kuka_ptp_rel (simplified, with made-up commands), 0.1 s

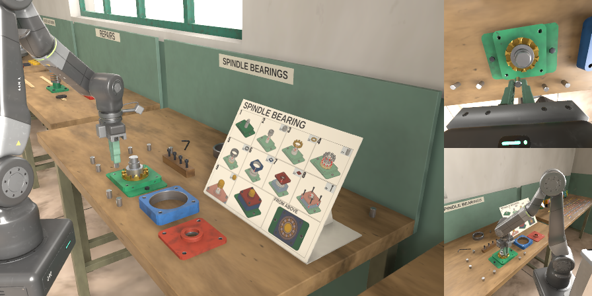R joints -67 22 108 0 49 35, 257 304 86, -1 0 -100, 53 -85 0, 14. Torso joints 465. Base. Camera 587 -873 576, 0 93 -37, 100 -1 -2

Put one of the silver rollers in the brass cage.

PTP_REL {A1 0.49, A2 0.28, A3 -0.76, A4 -0.50, A5 0.47, A6 -0.03}
GRIP(0.0)
